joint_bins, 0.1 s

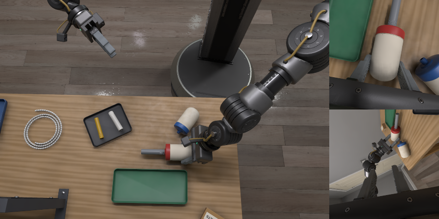R joints -43 75 34 115 -27 30 157, 440 -406 232, 55 78 -30, -27 -18 -95, 34. L joints 79 -17 -121 31 -34 21 -108, 667 -128 26, 20 -45 -87, -98 -15 -15, 54. Torso joints 751. Camera 828 -168 903, -33 -6 -94, -18 98 0

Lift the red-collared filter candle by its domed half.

130 126 127 128 126 129 145 78 134 132 133 139 125 123 130 103 128
